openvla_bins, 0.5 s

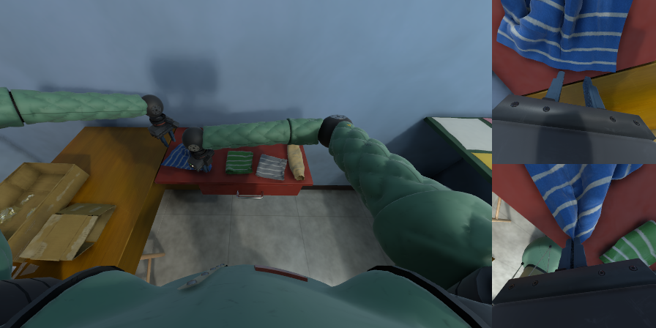R -187 23 769, -1 54 84, 52 -71 47, 2. L -392 -113 844, -1 61 79, -51 68 -53, 36. Base. Head 0 52. Camera 1432, 0 -61 -79

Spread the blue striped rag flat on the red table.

149 127 129 128 111 100 1 134 165 109 129 106 99 84 128 128 128 128 128
